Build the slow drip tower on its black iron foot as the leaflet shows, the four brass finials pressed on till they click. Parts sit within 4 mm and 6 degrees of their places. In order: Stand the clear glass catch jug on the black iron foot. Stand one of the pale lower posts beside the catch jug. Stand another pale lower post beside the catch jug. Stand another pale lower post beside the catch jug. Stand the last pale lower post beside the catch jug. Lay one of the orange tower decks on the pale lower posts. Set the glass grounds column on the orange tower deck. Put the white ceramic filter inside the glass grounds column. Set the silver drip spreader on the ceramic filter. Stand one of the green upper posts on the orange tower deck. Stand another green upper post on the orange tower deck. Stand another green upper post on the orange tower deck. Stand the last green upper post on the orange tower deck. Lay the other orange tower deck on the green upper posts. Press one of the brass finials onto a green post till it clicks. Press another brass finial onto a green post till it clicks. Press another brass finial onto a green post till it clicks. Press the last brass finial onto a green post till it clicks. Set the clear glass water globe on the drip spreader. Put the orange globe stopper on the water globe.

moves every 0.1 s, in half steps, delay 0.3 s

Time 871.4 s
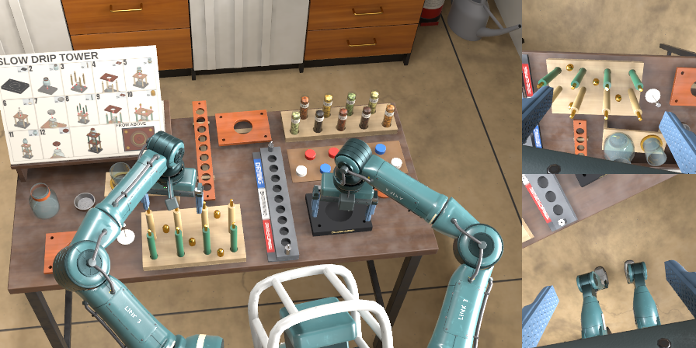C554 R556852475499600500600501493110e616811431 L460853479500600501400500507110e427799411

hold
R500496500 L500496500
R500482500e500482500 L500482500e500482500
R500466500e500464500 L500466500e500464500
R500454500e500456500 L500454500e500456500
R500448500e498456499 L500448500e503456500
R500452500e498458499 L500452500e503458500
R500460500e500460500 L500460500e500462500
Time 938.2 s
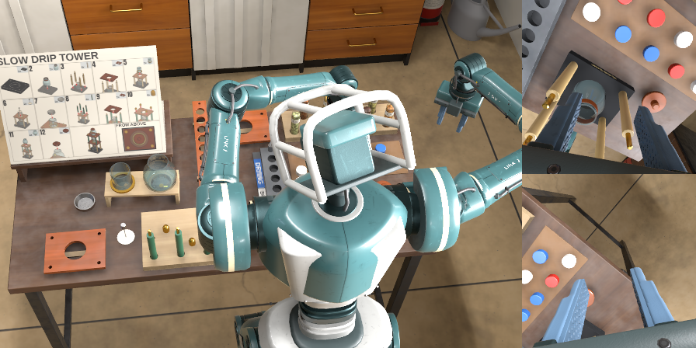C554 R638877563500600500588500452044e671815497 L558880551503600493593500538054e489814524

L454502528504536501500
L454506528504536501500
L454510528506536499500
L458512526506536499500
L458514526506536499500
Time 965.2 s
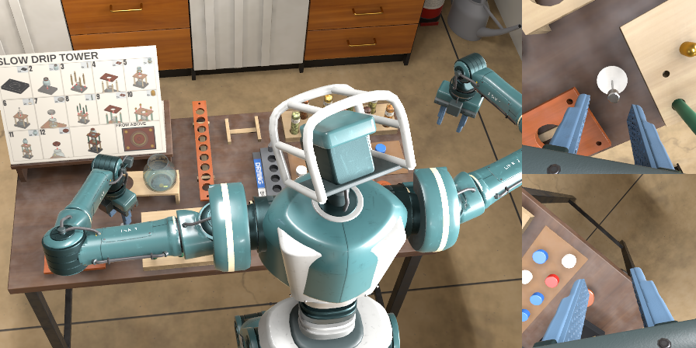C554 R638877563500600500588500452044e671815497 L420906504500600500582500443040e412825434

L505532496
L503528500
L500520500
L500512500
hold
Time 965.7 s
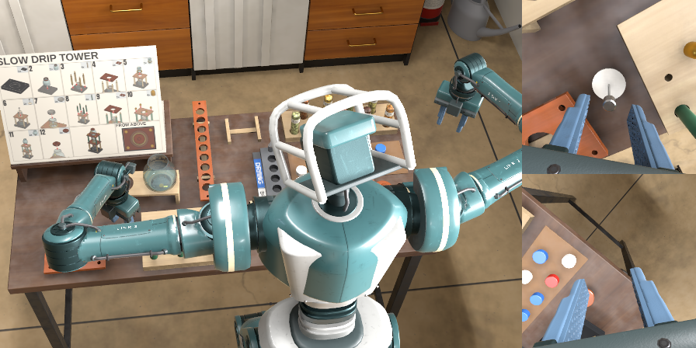C554 R638877563500600500588500452044e671815497 L421913503500600500582500443040e412825437

hold
hold
L500498500500500500460
hold
hold
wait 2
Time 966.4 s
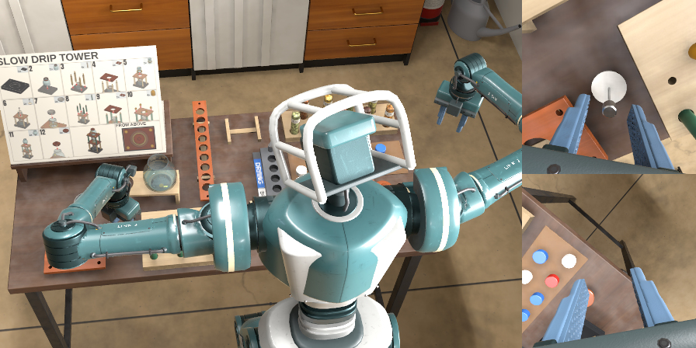C554 R638877563500600500588500452044e671815497 L421914503500600500582500443034e412825437

hold
hold
hold
L500494500
L500482500
L509462504
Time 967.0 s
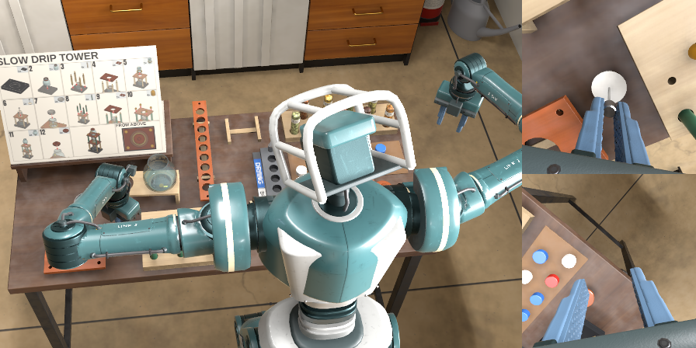C554 R638877563500600500588500452044e671815497 L421914503500600500582500443012e412825437

L522440511
L534424518
L546418525
L554416531
L554416531
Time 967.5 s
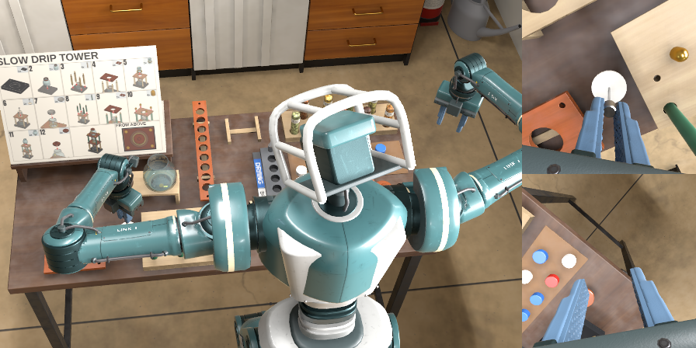C554 R638877563500600500588500452044e671815497 L426902505500600500583500444012e412825435

L554416531
L554416531
L557416531
Re498500499 L557418531e501468558
L564424531
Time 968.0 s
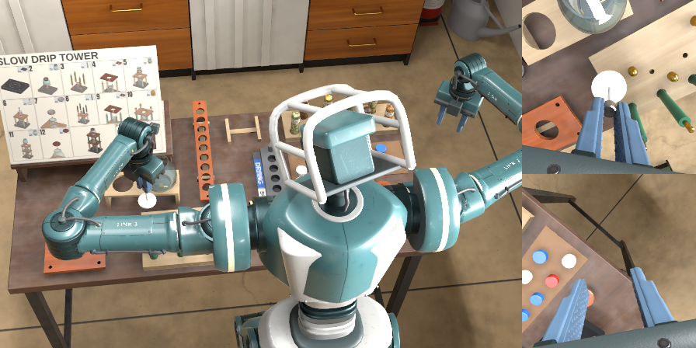C554 R638877563500600500588500452044e671815497 L441878514500600500583500444012e411822445

L573434530
L585450527
L594466526
L600482523
L603494520e537462583
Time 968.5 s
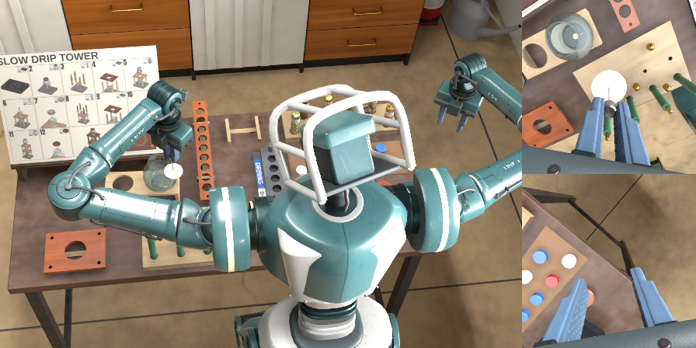C554 R638877563500600500588500452044e671815497 L460858522500600500583500444012e414812463

L604498518
L604500518
L604502518
L604500518
L605500517
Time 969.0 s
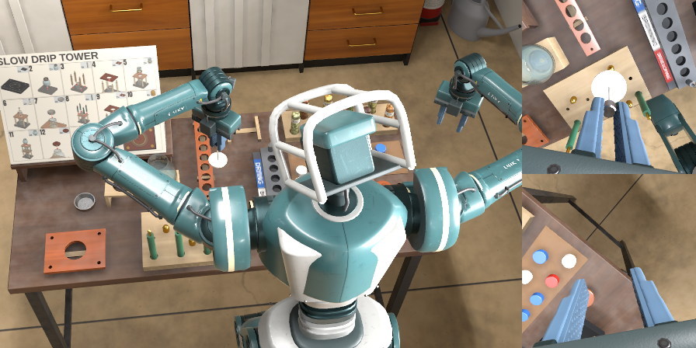C554 R638877563500600500588500452044e671815497 L486856526499600500583500444012e422804482

L605500517e581478569
L605500514e584478561
L604500508e587484553
L603502503
L604502498
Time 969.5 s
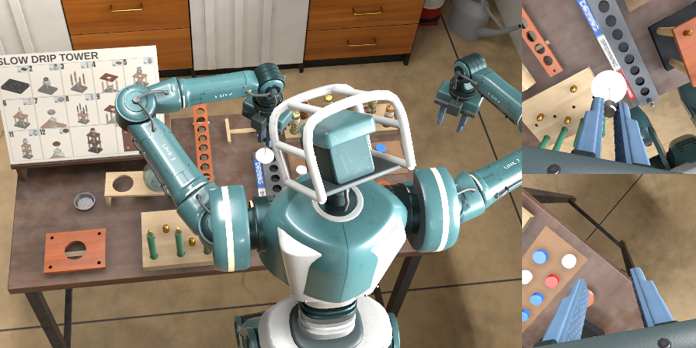C554 R638877564500600500588500452044e671815497 L519856531499600500583501444012e448797507

L606502492498500499500
L605504487
L599504485
L591504486
L573502490
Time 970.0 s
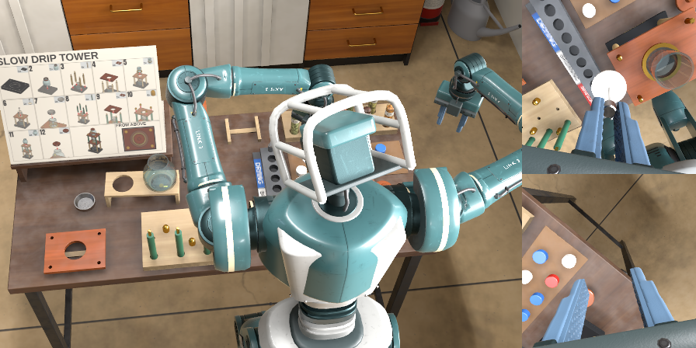C554 R638877564500600500588500452044e671815497 L548857529499600499583500444012e474795518

L548500493
L525500496
L510500497
hold
hold
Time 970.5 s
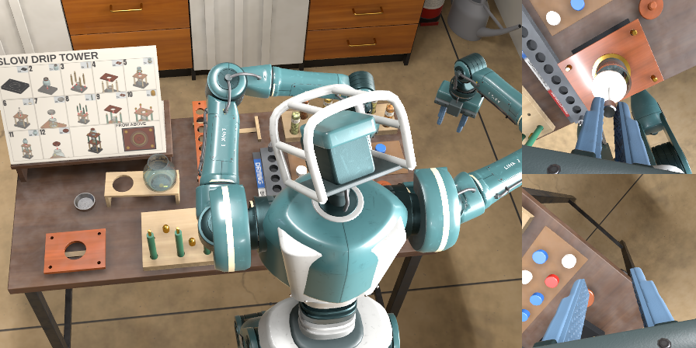C554 R638877563500600500588500452044e671815497 L565857526500600500583500444012e491796519

hold
L497502500
L496506499502500501500
L498508499
L500506500
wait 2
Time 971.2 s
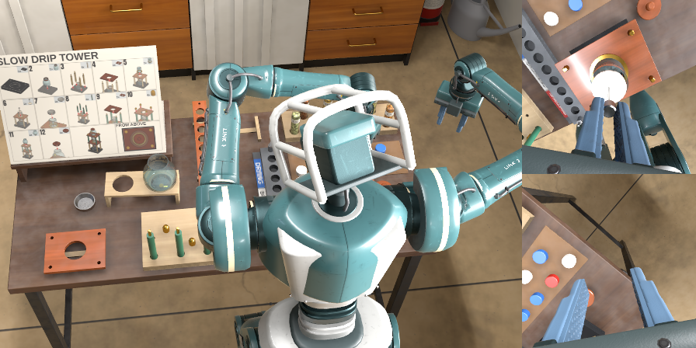C554 R638877563500600500588500452044e671815497 L565858526500600500583500444012e491796519

hold
L500504500
L501508498
L501512498
L500512500
L500508500
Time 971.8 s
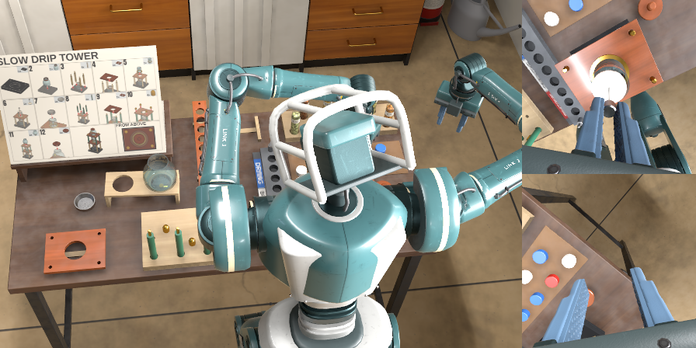C554 R638877563500600500588500452044e671815497 L565859526499600501583501444012e491796520

L500506500
hold
hold
hold
L500510500
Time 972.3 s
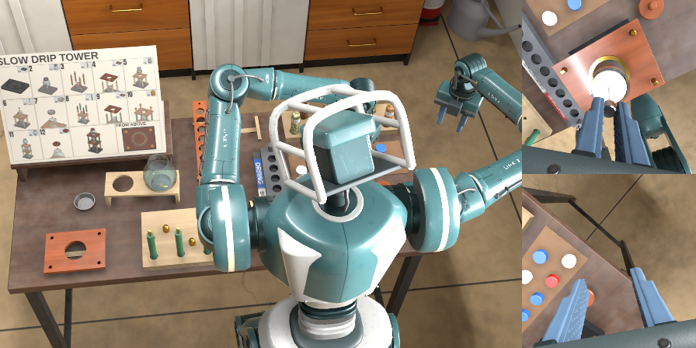C554 R638877563500600500588500452044e671815497 L565862526499600500583501444012e491797520

L500522500
L500536500
L501544498
L501548498
L500546500
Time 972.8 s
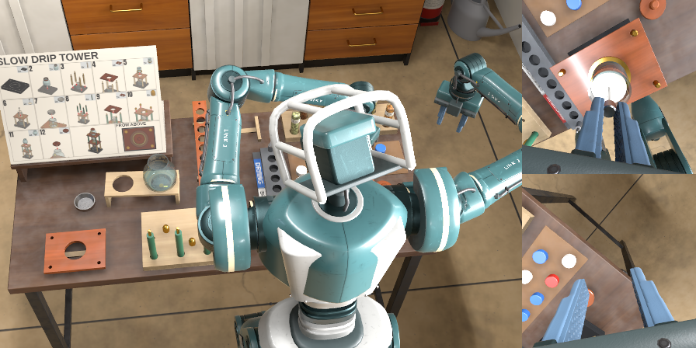C554 R638877563500600500588500452044e671815497 L565865526499600501583501444012e491798520

L498544499
L498540499
L500530500
L500518500
L500508500
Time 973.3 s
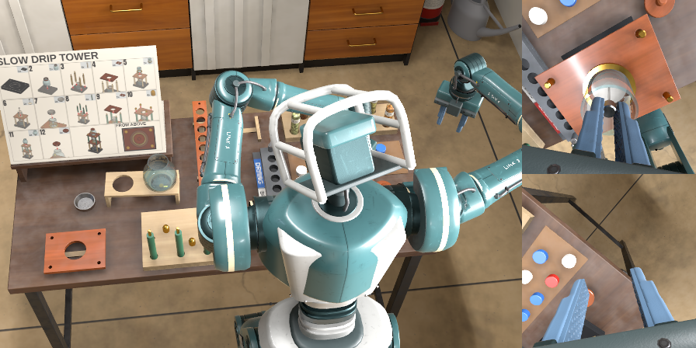C554 R638877563500600500588500452044e671815497 L565879526499600501583501444012e493806522

hold
hold
L500502500500500500510
L500502500500500500507
hold
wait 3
